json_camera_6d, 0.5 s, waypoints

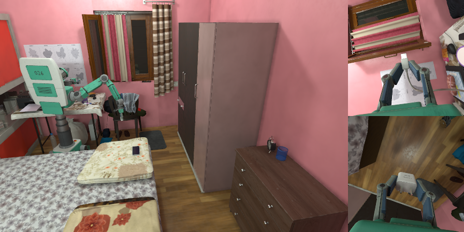R -673 23 2706, 0 91 42, -43 -37 82, 41. L -1333 -515 2948, 30 -39 87, 0 91 41, 16. Base. Camera 1892, 0 -91 -41
{"right": {"position": [-0.673, 0.023, 2.706], "rotation": [-0.903, 0.179, -0.391, -0.430, -0.375, 0.822], "gripper": 0.041}, "left": {"position": [-1.333, -0.515, 2.948], "rotation": [0.953, 0.123, -0.279, 0.002, 0.913, 0.408], "gripper": 0.016}, "base": [0.000, 0.000, 0.000]}

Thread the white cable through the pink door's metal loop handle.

{"right": {"position": [-0.674, 0.023, 2.705], "rotation": [-0.903, 0.180, -0.390, -0.430, -0.374, 0.822], "gripper": 0.032}, "left": {"position": [-1.335, -0.515, 2.949], "rotation": [0.953, 0.119, -0.280, 0.005, 0.913, 0.407], "gripper": 0.000}, "base": [0.031, -0.066, -0.106]}
